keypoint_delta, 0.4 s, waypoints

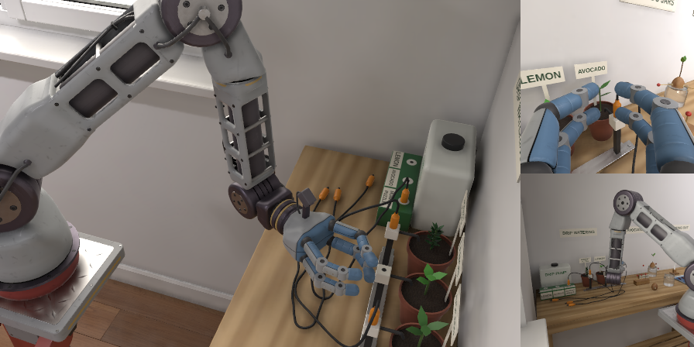R 155 644 541, 66 1 -75, -75 1 -66, 19, tips 18 -17 146, 18 17 147, -18 18 147, -18 -17 147. Base. Camera 809, 0 63 77, 100 0 0

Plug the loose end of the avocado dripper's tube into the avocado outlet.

R515469622474567489476583505t500500500i500500500m500500500r500500500 B500500500
